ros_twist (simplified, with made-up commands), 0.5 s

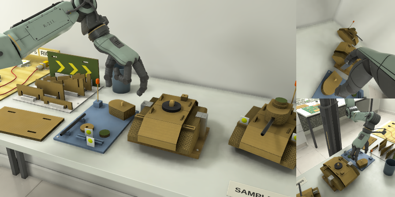R 450 -479 957, 0 0 -100, -39 -92 0, 93, tips 19 0 149, 31 112 150, 9 113 150, -13 48 79. Camera -388 -559 1354, 88 1 -47, 2 -100 2

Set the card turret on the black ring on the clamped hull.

twist: {linear: {x: 0.021, y: 0.030, z: -0.055}, angular: {x: 0.00, y: 0.00, z: -0.46}}
gripper: {position: 0.093}
thumb: {thumb_x: 0.000, thumb_y: 0.000, thumb_z: 0.000}
index: {index_x: 0.000, index_y: 0.000, index_z: 0.000}
middle: {middle_x: 0.000, middle_y: 0.000, middle_z: 0.000}
ring: {ring_x: 0.000, ring_y: 0.000, ring_z: 0.000}
